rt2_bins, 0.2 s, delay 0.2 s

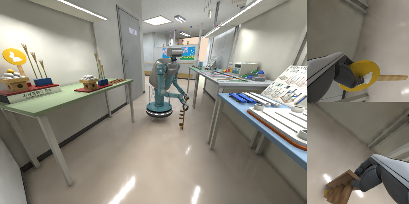R 485 -73 333, -10 -1 -99, 97 20 -10, 6, tips 14 32 124, 21 53 125, 5 55 125. L 372 311 346, -9 46 -88, -99 -16 2, 3, tips 14 -35 124, 19 -53 126, 3 -54 125. Base. Camera 953 -1530 1036, -54 76 -37, 82 57 -1

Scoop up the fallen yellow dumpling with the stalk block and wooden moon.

0 128 128 128 128 128 128 255 128 128 128 128 128 128 128 128 128 128 128 128 128 128 128 255 128 128 128 128 128 128 128 128 128 128 128 128
